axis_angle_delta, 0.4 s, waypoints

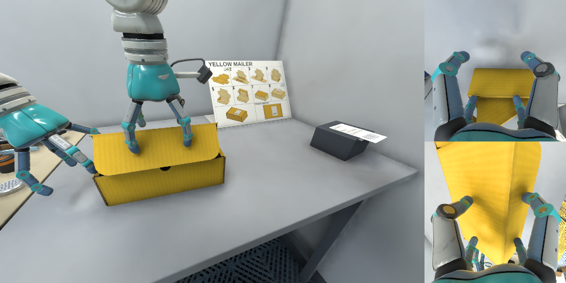R 440 102 959, 15 5 -99, -86 50 -10, 105, tips 0 -56 123, 63 0 122, 0 63 122, -59 0 123. L 412 274 895, 9 -34 -93, 49 83 -26, 109, tips 0 62 123, 62 0 123, 0 -61 123, -60 0 123. Base. Head 0 29. Camera 166 0 1084, 88 0 -48, 0 -100 0

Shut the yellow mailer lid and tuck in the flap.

right position: 0.1 0.0 -0.1; gripper: 10.3; thumb: 0.0 -0.1 0.0; index: 0.1 0.0 0.0; middle: 0.0 -0.4 0.0; ring: 0.2 0.0 0.0
left position: 0.2 0.0 -0.1; gripper: 8.7; index: 0.0 0.0 0.0; middle: 0.0 2.2 0.2; ring: 0.4 0.0 0.1
base: 0.0 0.0 -0.1
head: -0.1 0.0
